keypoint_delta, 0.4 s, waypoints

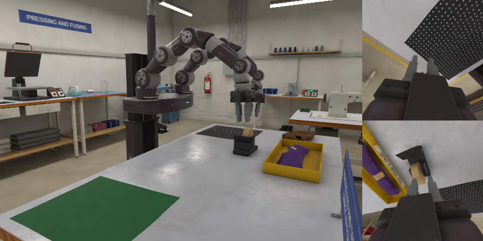R 268 195 1065, 6 100 -8, -73 10 67, 28. L 420 238 1447, -9 100 -3, -100 -9 -4, 28. Base. Camera 1195, 0 19 98, 100 0 0

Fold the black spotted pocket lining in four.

R571560626484508525475496514 L524541460514502530506498485 B500500500
